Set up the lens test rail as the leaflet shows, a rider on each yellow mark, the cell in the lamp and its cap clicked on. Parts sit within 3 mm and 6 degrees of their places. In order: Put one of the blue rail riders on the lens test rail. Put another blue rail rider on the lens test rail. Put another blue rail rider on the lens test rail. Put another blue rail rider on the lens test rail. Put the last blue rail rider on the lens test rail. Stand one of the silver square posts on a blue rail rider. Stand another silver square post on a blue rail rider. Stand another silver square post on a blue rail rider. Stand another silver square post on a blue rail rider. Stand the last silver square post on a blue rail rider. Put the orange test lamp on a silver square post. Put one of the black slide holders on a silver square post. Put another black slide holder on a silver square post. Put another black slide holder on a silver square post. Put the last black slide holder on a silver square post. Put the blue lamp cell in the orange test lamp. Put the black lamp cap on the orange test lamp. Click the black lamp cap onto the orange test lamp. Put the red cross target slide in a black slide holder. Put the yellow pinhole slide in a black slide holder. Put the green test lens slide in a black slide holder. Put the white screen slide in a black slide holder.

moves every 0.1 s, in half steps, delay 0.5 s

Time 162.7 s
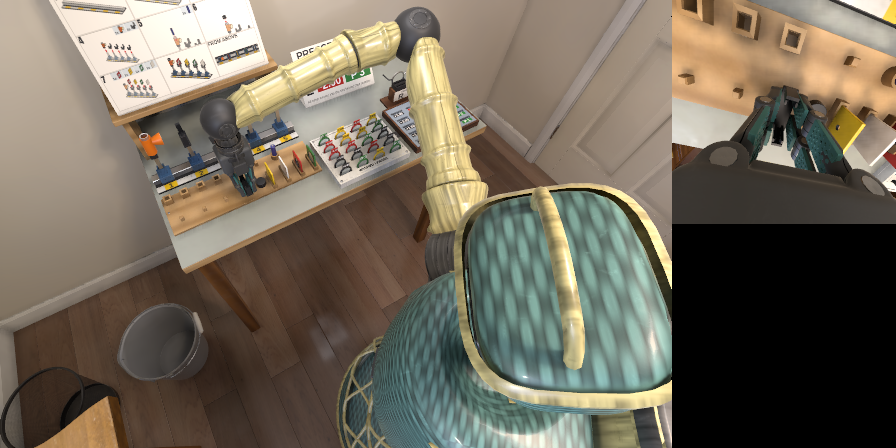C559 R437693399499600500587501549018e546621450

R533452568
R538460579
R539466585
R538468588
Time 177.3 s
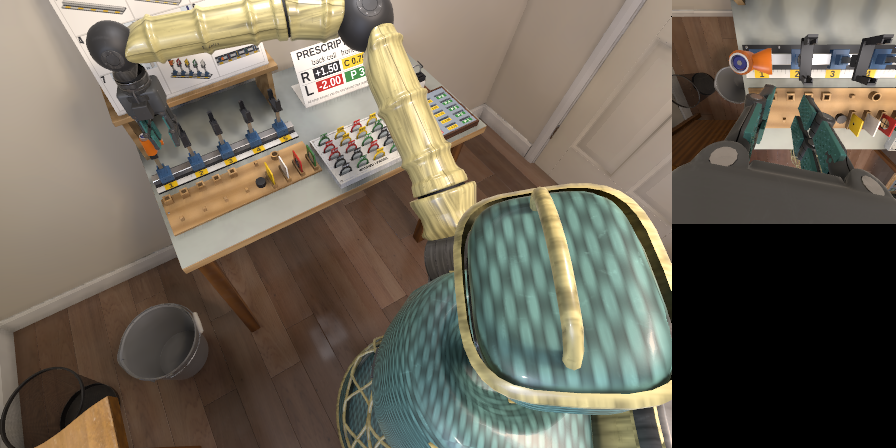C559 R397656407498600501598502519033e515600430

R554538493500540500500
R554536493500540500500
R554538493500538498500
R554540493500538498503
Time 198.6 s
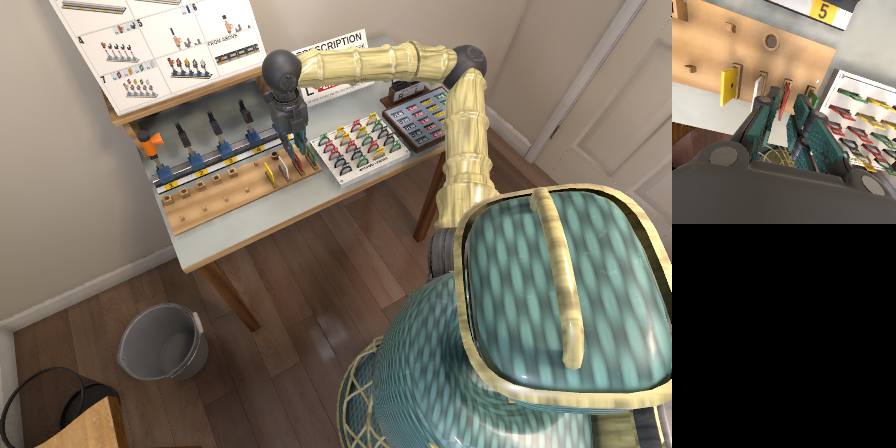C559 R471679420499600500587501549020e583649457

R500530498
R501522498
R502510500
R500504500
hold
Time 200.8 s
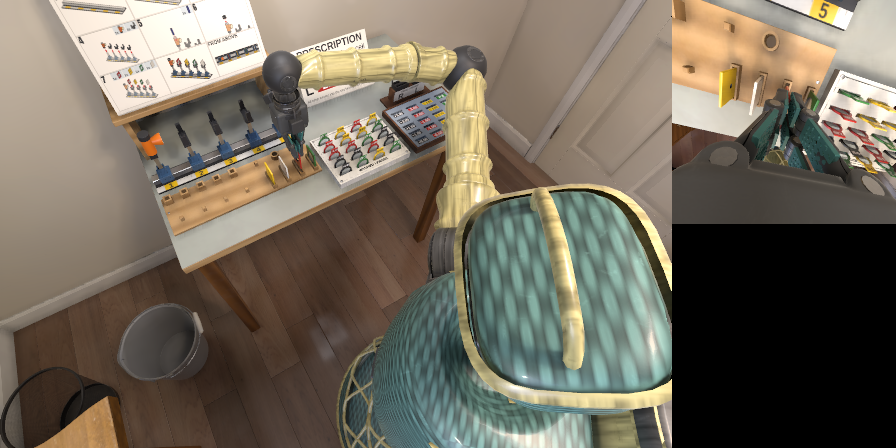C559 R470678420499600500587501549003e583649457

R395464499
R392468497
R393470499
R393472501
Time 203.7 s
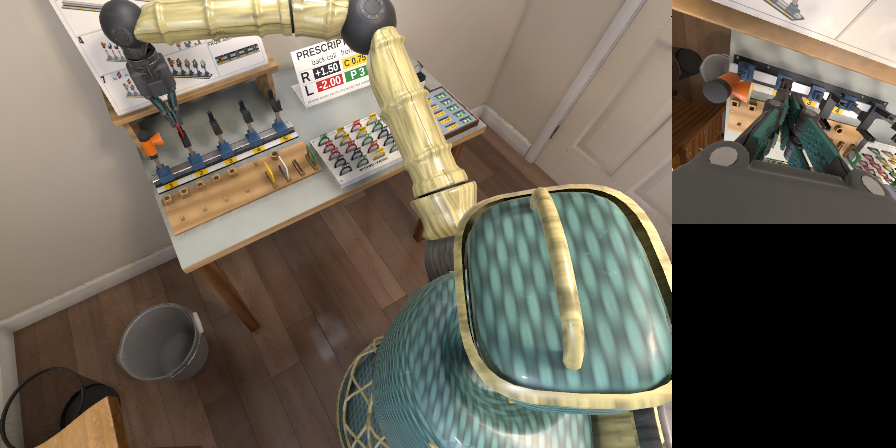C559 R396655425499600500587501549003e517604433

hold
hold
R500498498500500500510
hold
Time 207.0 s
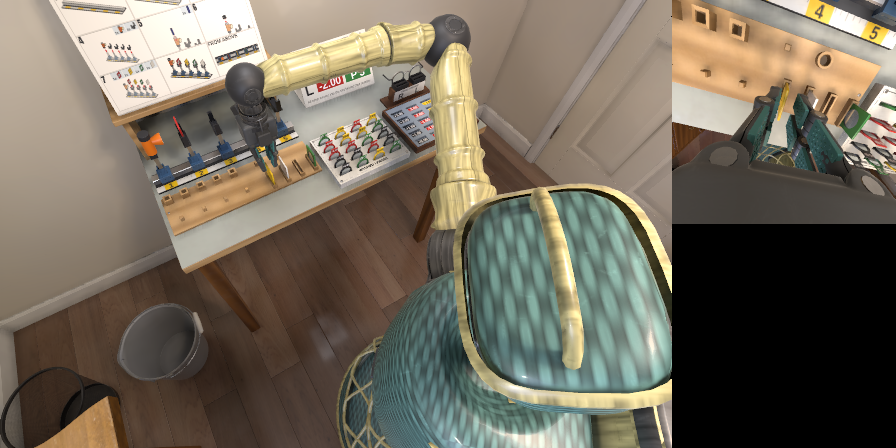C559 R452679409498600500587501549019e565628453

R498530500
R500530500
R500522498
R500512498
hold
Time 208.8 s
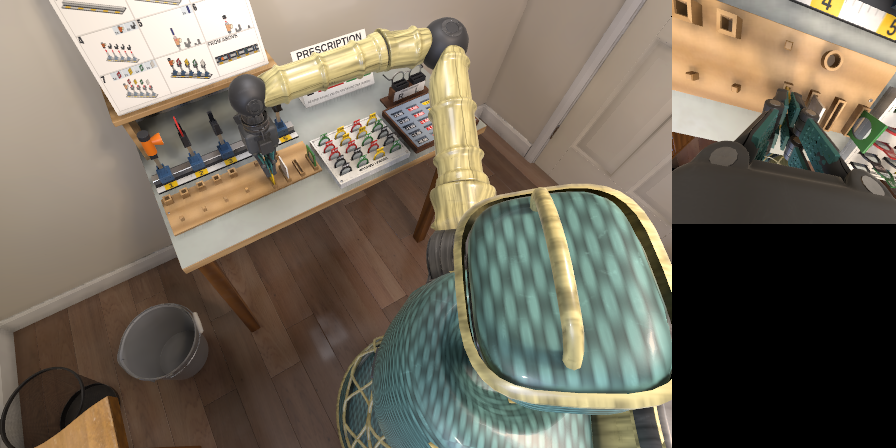C559 R452686409499600499587501549003e565630454

R459418528
R443422538
R433430547
R430438550
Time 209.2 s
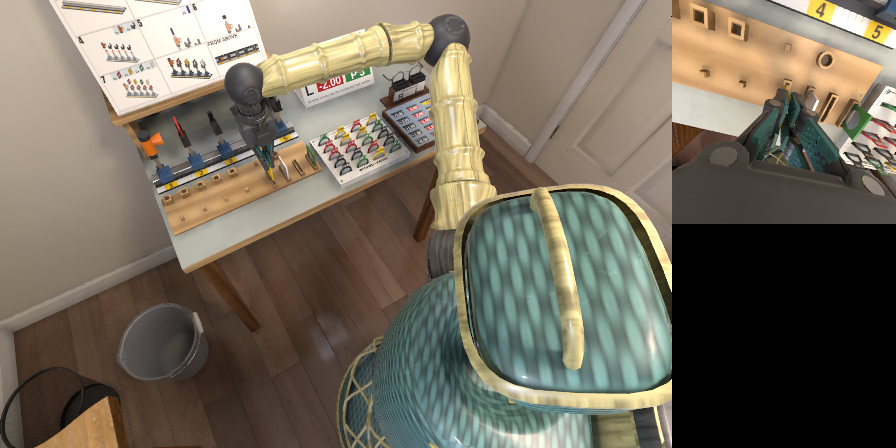C559 R452678410499600499587501549003e565627453

R424446553
R423454556
R423464556
R428474552
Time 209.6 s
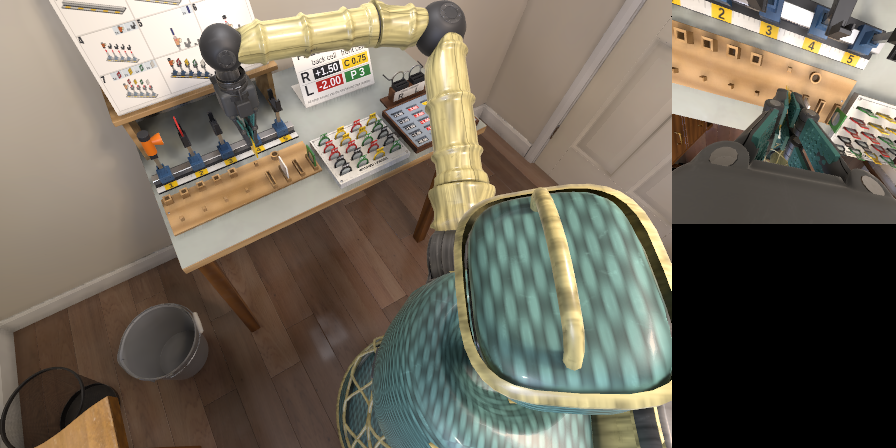C559 R442660416500600498587501549003e559618450

R447494537
R470508522
R488510509
R497504503
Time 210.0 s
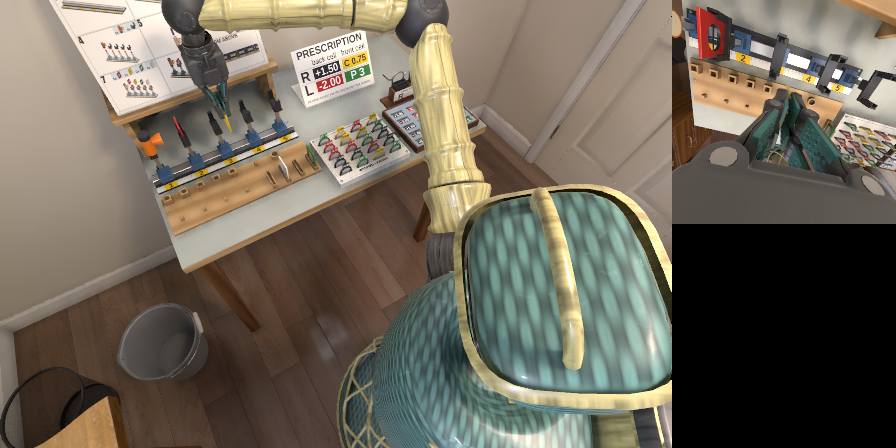C559 R426649428500600498587501549003e546609444

hold
hold
hold
R500506498
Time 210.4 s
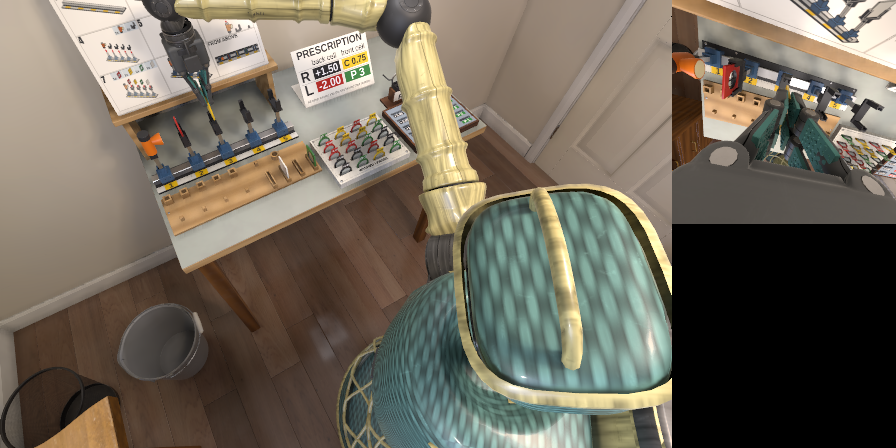C559 R416648435499600499587501549003e536606441

R497514497
R498518499
R500520498
R501522498
R500524500
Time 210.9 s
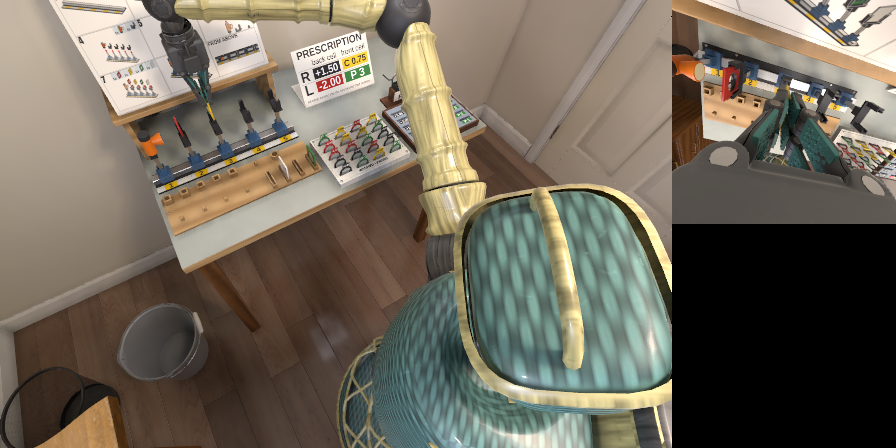C559 R416648436499600499587501549003e536606441

R500524500
R500522500
R500516500
R500510500
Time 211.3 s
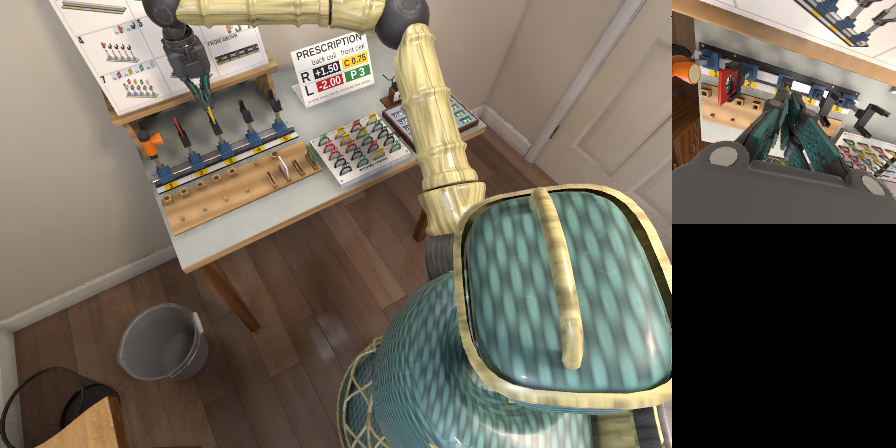C559 R415652436499600499587501549003e535607442

R501506498
R501502498
hold
hold
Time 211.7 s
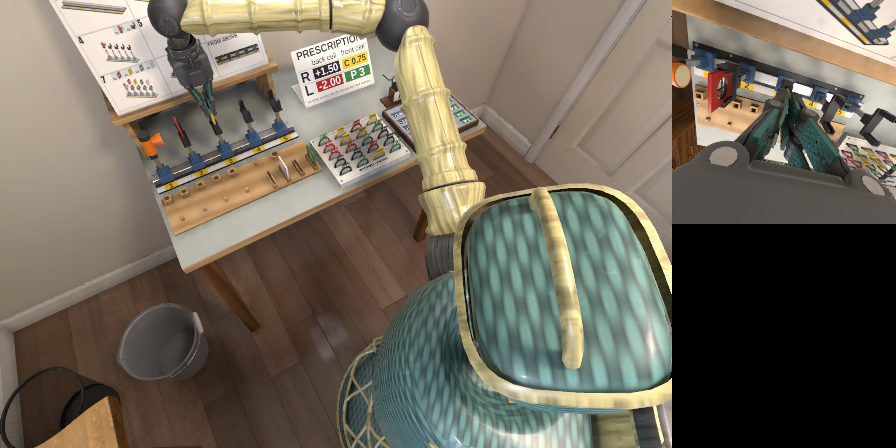C559 R415658436499600499587501549003e536609443

R500502498502500500510
hold
hold
hold
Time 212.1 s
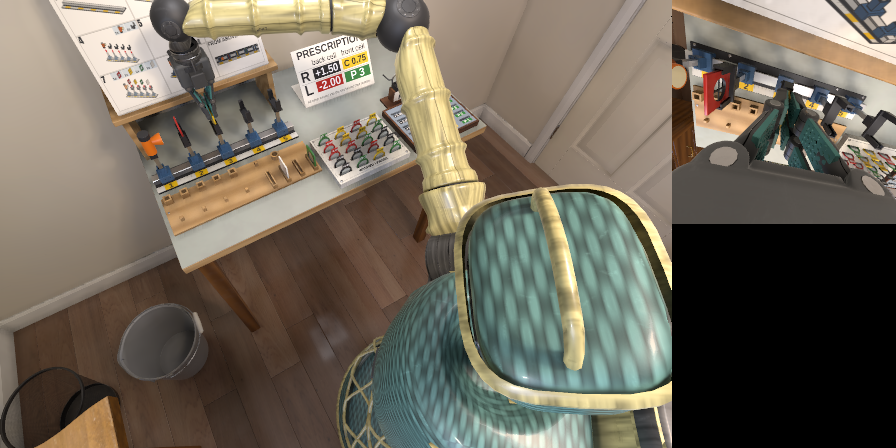C559 R416659436499600499587501549003e536610443

hold
hold
hold
hold
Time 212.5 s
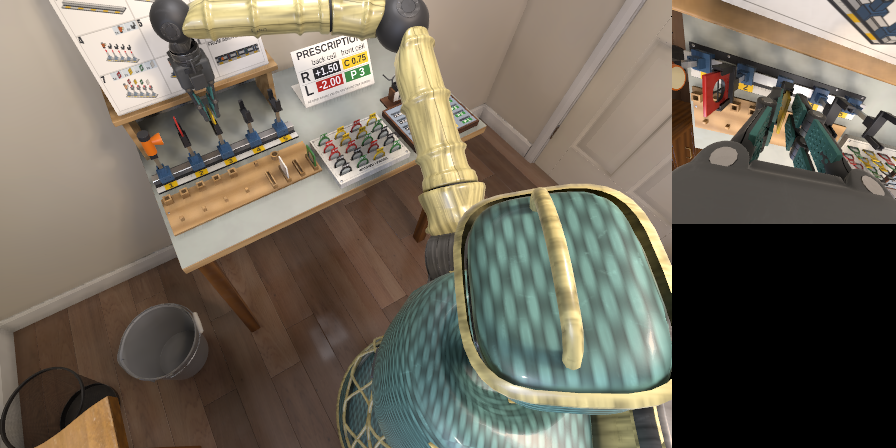C559 R415659436499600500587501549016e536610443

hold
hold
hold
hold
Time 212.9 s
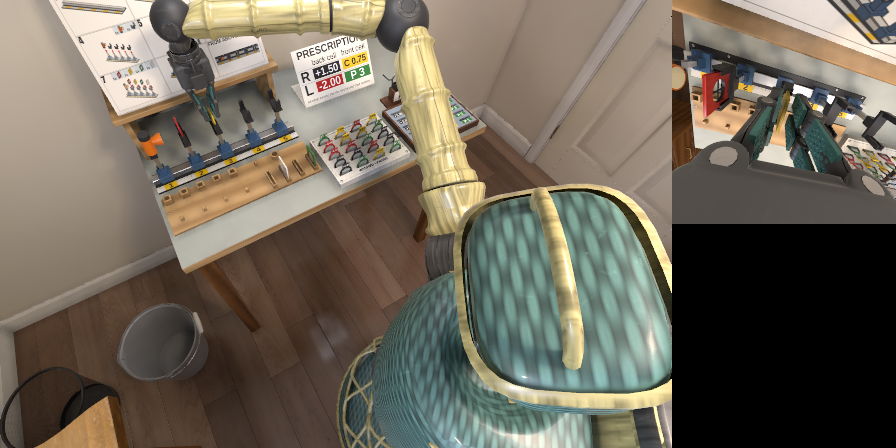C559 R415659436499600500587501549016e536610443

R500486500
R500476500
R500476498
R503482497
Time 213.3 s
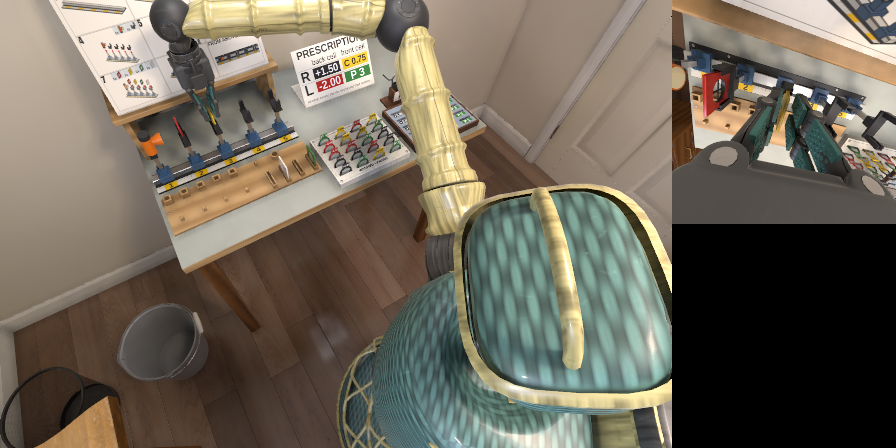C559 R415659436499600500587501549016e536610443

R519480495
R541478492
R569492488
R586512483500500500503
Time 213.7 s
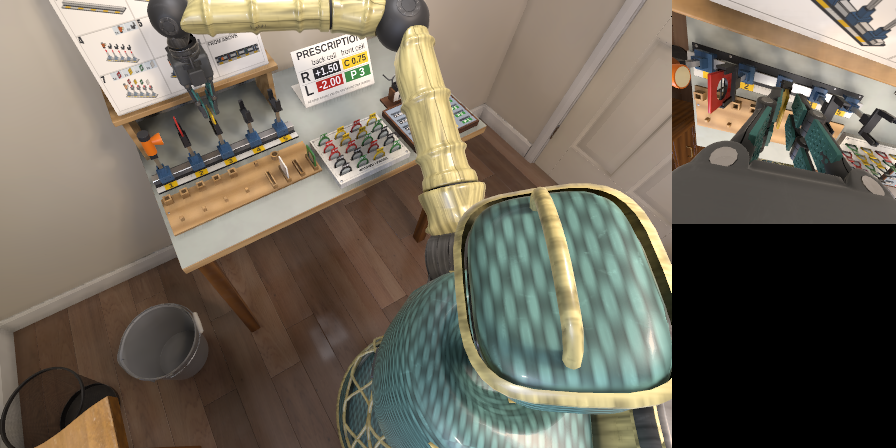C559 R415656436499600500587501549016e536609442

R595526483
R595530483
R594536481
R592538482
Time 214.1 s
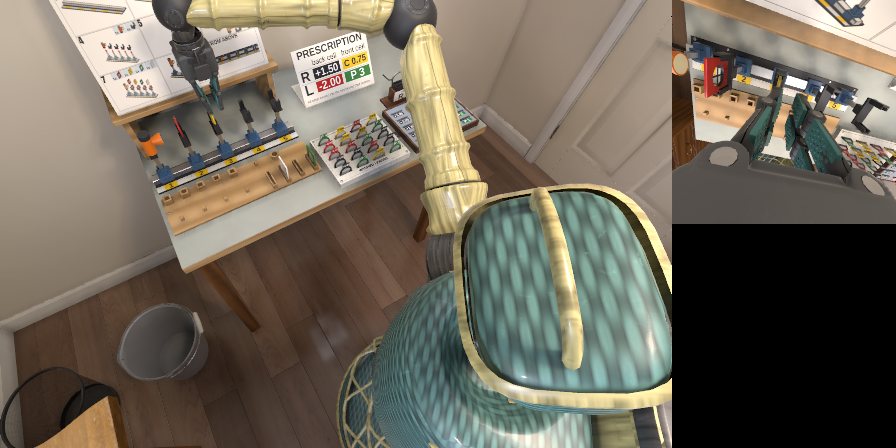C559 R422652435499600500587501549016e540608443

R590540482
R591542484
R588544483
R586546483
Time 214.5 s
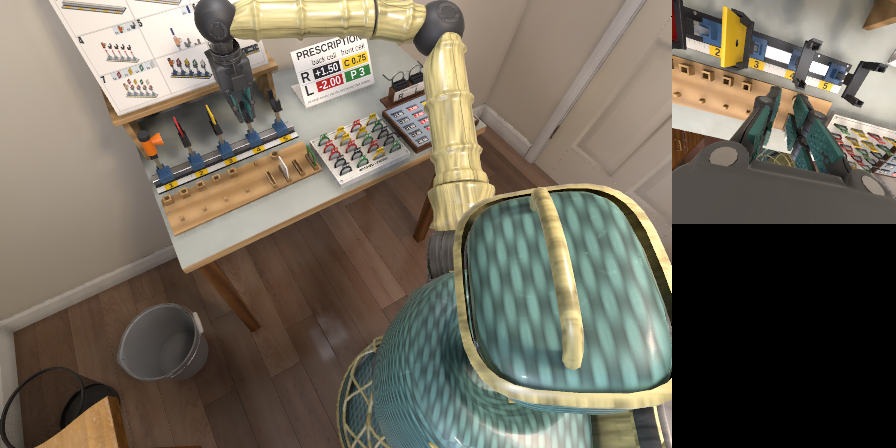C559 R442658431498600500587501549019e558618450

R581546485e554612510
R573544487
R551536492
R529522493
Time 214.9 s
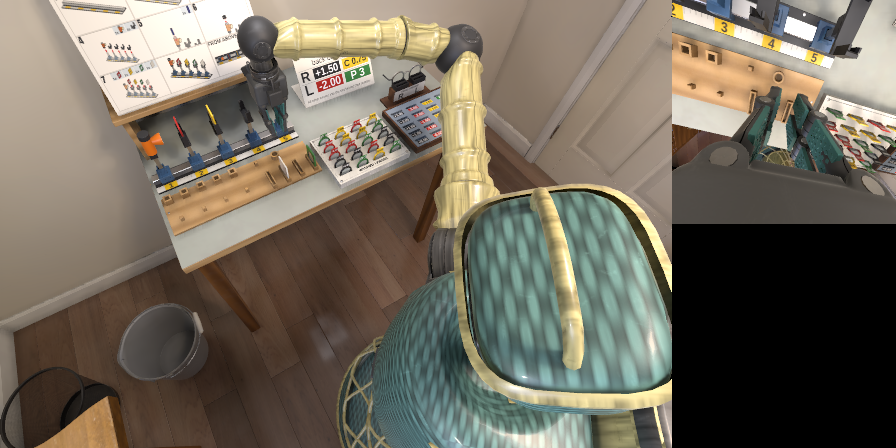C559 R461667428498600500587501549019e575634455

R511510495
R503504497
hold
hold
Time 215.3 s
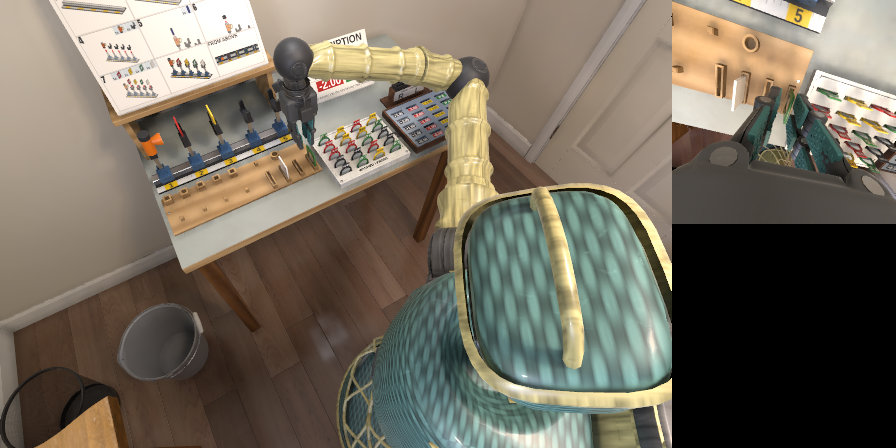C559 R478677426498600500587502549019e587657457

hold
hold
R499510496
R499522496
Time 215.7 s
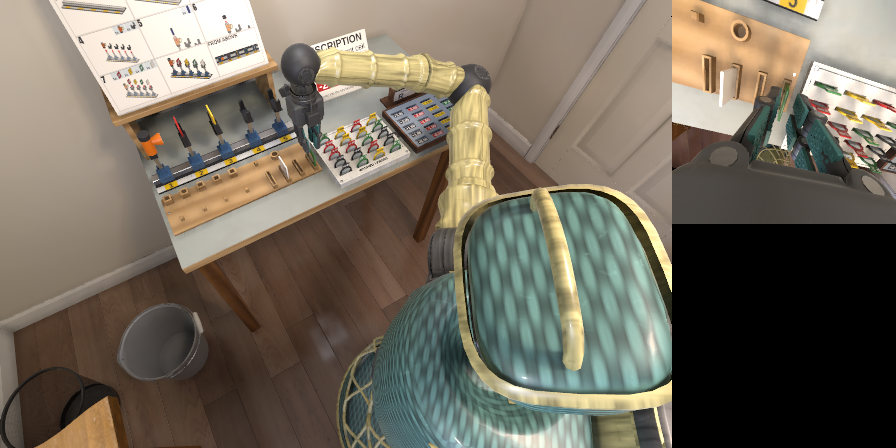C559 R480679425499600500587501549019e590662456

R500530498
R502530500
R502522500
R500512498
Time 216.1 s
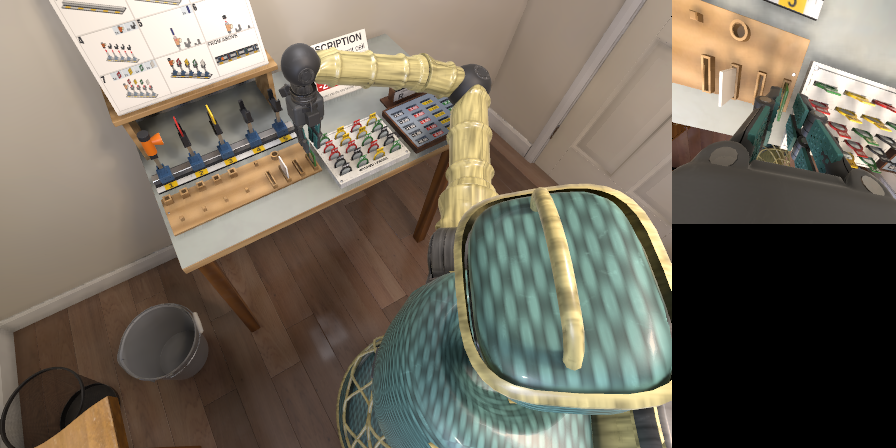C559 R480679425499600500587501549019e590662456

hold
hold
R500498500498500500481
hold
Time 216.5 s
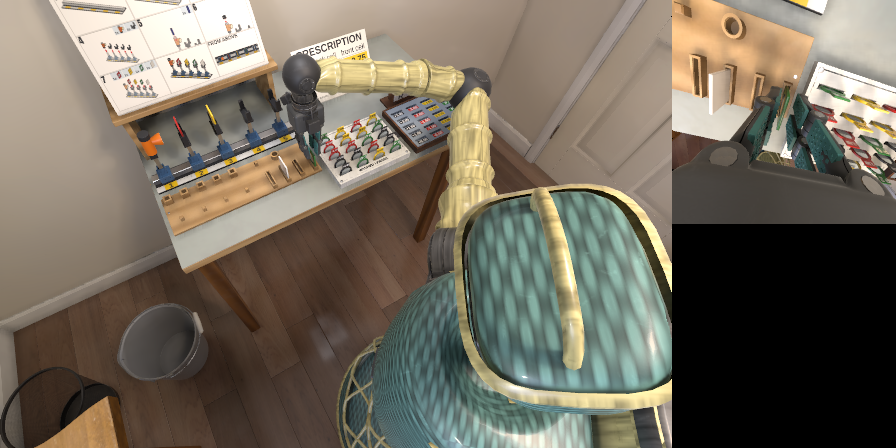C559 R480685425499600500587501549019e591665456

hold
hold
hold
hold
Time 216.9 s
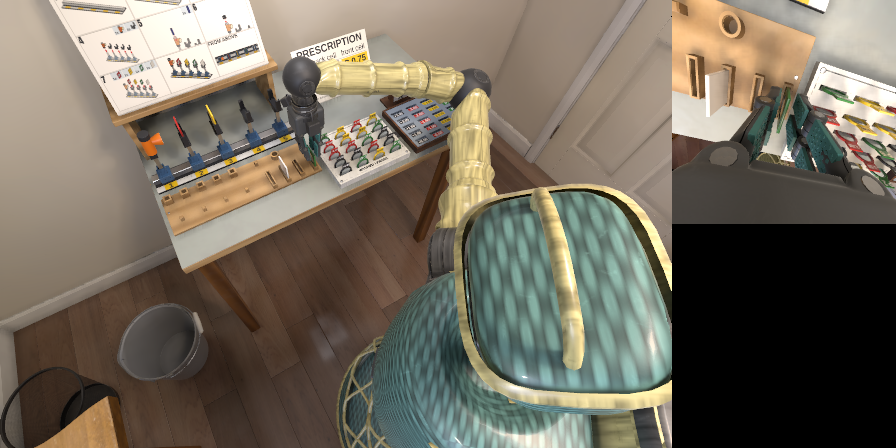C559 R480686425499600500587501549019e591665456

R501488498
R501474498
R500464498
R496458501
R478444510
R456432521
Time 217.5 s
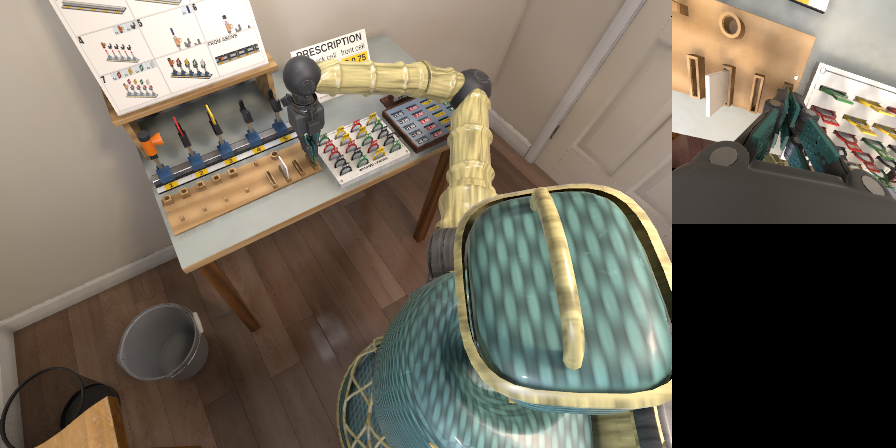C559 R480686425499600499587501549003e591666456

R435430528502500500500e449418502
R424434535
R418436536
R415438539
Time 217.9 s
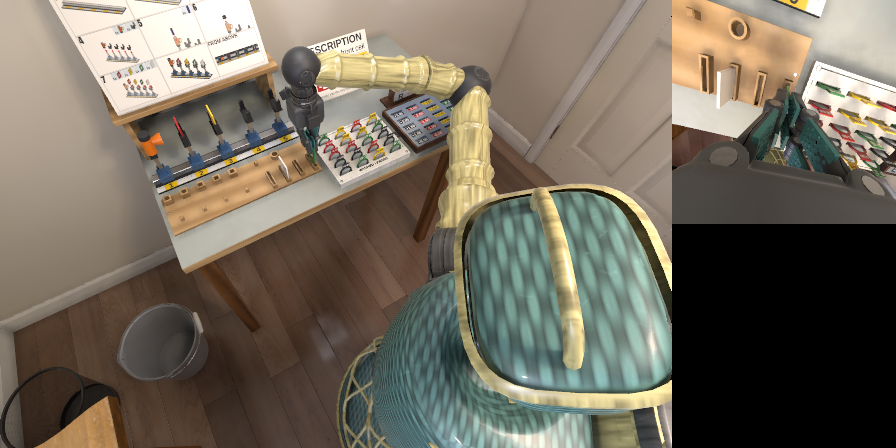C559 R480680425499600499587501549003e590663456

R413442541
R413448541
R415454541
R421462538
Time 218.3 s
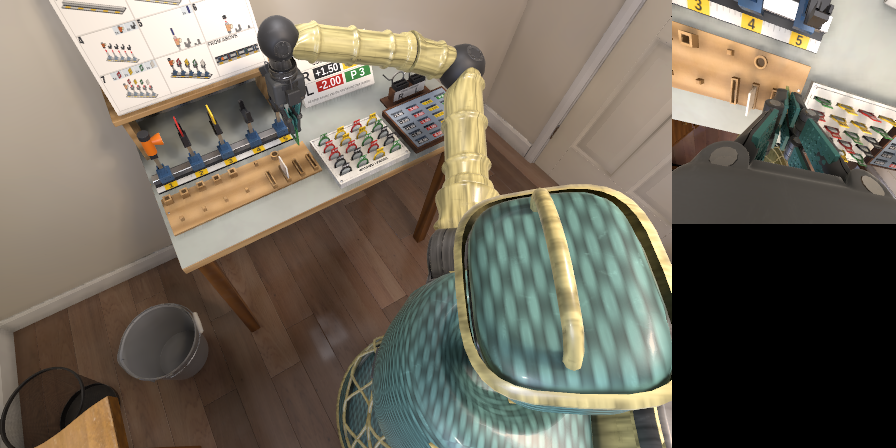C559 R468665431500600499587501549003e580646456

R441482527
R465500517
R485506508
R497502503
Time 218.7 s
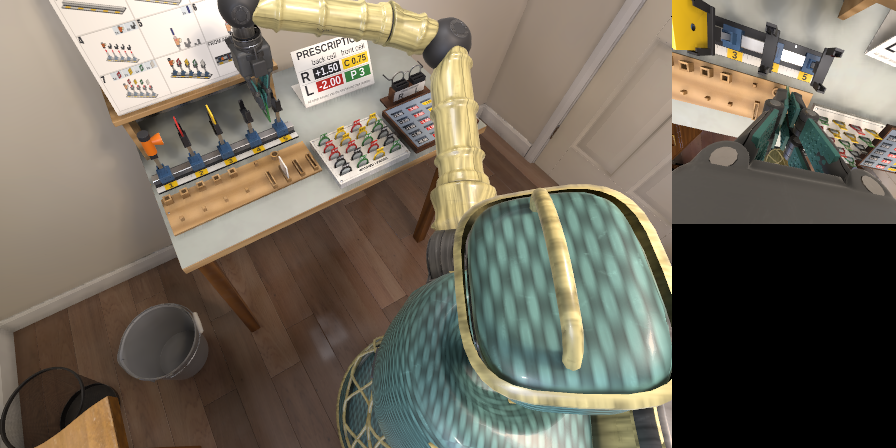C559 R449653440500600499587501549003e564628453

hold
R500498498
hold
hold
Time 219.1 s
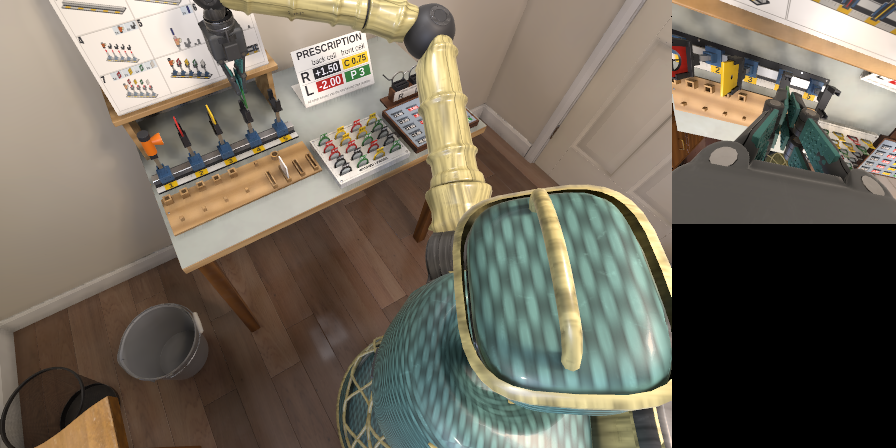C559 R436648446499600499587501549003e553620450

hold
R502506500
R502514501500498502500
R500518502
R500520500
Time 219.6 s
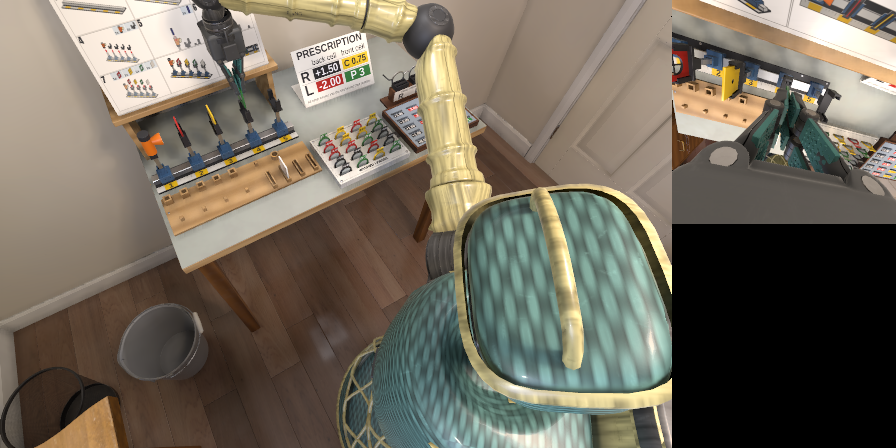C559 R435648446499600499587501549003e553619450

R500522498
R500522498
R500524498
R500524498
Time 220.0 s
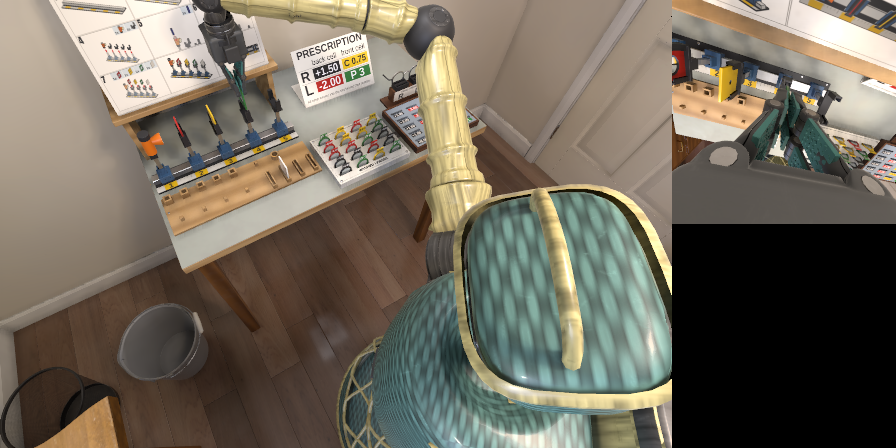C559 R435650447498600500587502550003e553620450

R501516498
R501510498
hold
hold
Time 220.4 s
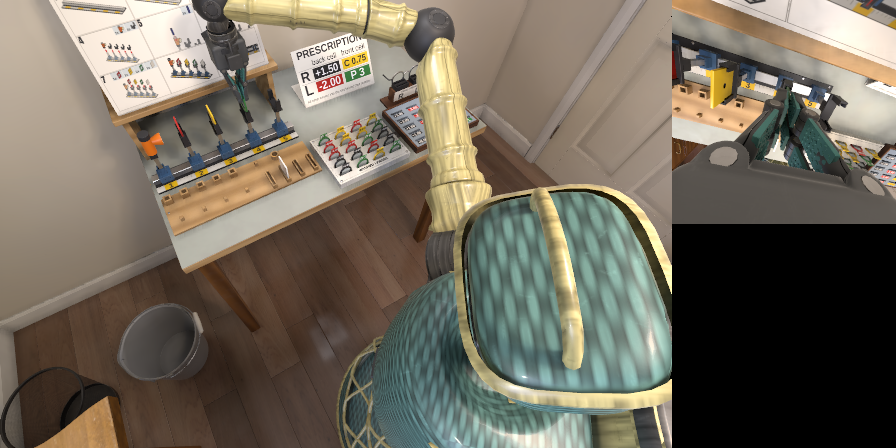C559 R435656447498600500587502550003e554622451

hold
R500500500500500500510
hold
hold
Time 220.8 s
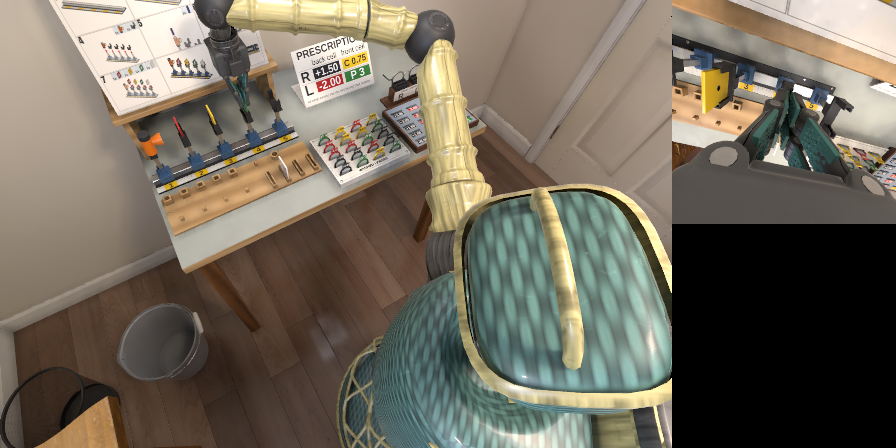C559 R435659447498600500587502550003e555624452

R500498498
hold
hold
hold
hold
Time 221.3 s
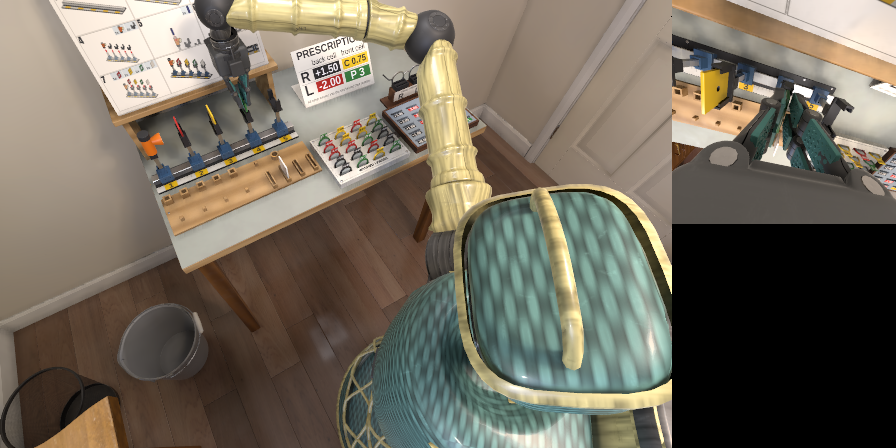C559 R435659447498600499587502550015e555624452

R500486498
R500476498
R501476498
R503480495
R512474483
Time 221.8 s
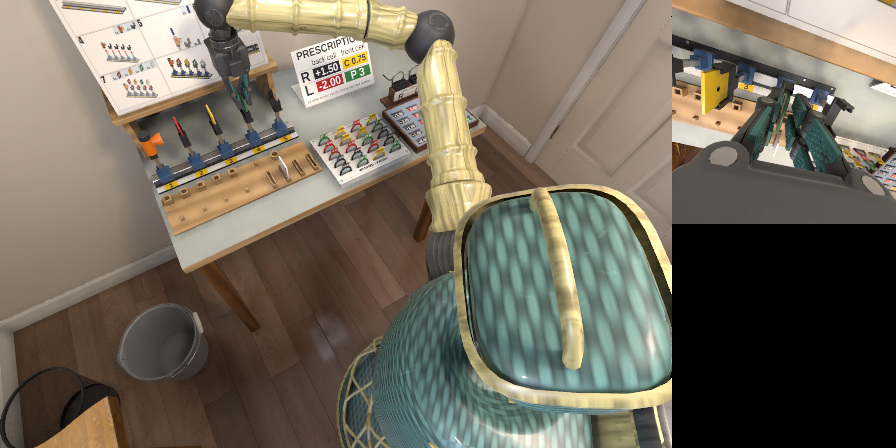C559 R435659447498600499587502550016e555624452

R527470465502500500503
R546486442502500500503
R558510426e542532512
R564534423
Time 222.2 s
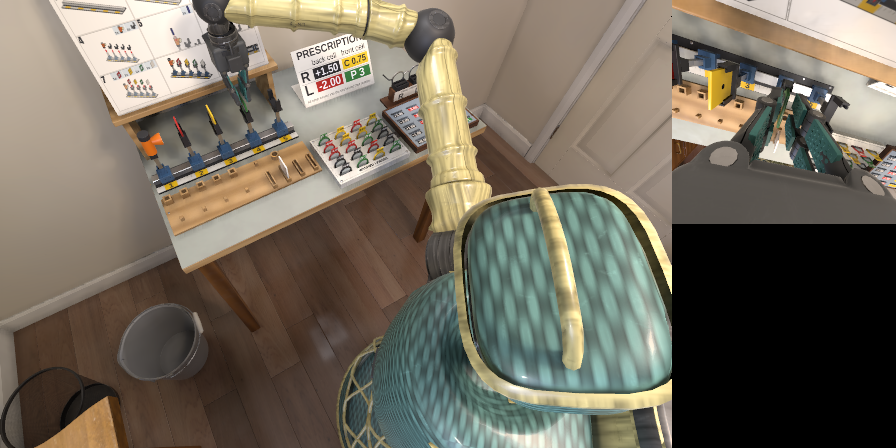C559 R435656447498600500587502550016e554623451

R562548423
R556558427
R553566432
R545576446
